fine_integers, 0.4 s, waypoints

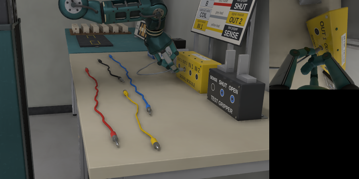R 470 33 877, 59 0 -81, 56 -72 41, 12, tips 0 -5 147, -19 -11 99, -14 8 151. Base. Camera 65 -1067 1145, 21 93 -29, 98 -22 1
47050,3338,87749,25810,10420,8429,1160,0,-497,14670,-1866,-1077,9900,-1367,789,15108,0,0,0

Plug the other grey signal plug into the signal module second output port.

46536,3264,87570,25766,10423,8488,0,0,504,14025,-1846,-1124,9948,-454,295,14766,-14,0,4
